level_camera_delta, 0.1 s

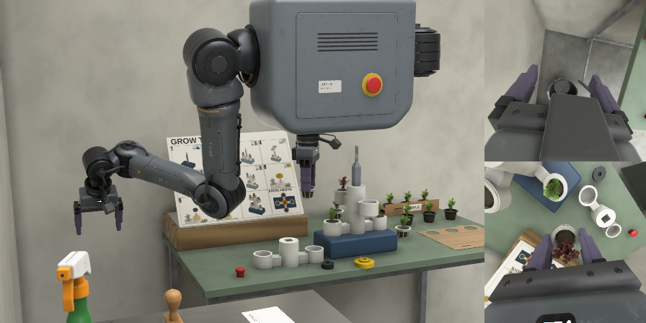R 190 415 1834, 0 100 0, -32 0 -95, 47. L -396 473 1636, -14 90 41, 95 0 32, 94. Base. Camera 624, 0 18 98, 100 2 0

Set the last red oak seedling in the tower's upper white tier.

R500500501500500500499 L500500501 B494500500
